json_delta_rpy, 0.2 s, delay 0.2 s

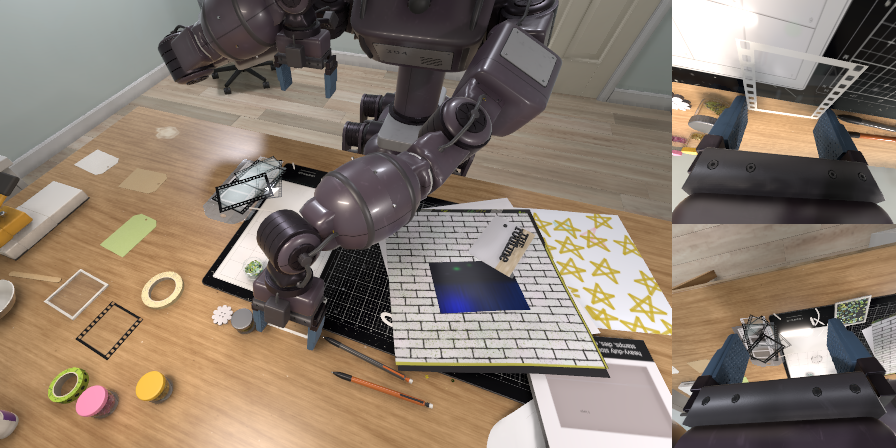R 558 -171 936, 0 0 -100, 0 100 0, 94. L 999 -26 769, 34 1 -94, -2 100 0, 79. Camera 1141 129 1272, -57 -25 -78, -36 93 -3

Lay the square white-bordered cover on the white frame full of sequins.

{"left": {"position": {"x": -8.1, "y": -0.2, "z": 24.4}, "grip": 0.82}}
